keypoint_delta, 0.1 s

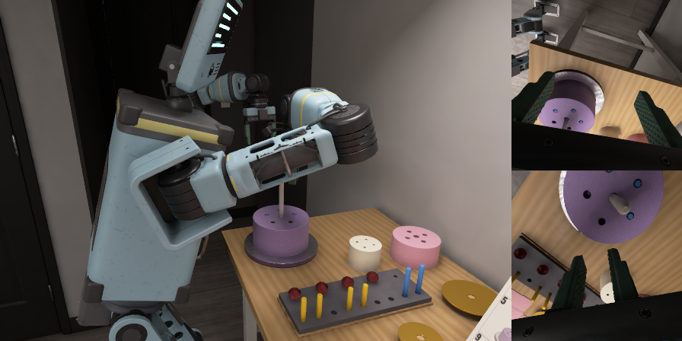R 107 358 965, -1 100 0, 26 0 97, 26. L 16 323 1287, 6 99 -14, 93 0 36, 90. Base. Camera 1478, 0 33 95, 100 1 0

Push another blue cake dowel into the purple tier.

R536515468504500499500500500 L500500500 B500500500
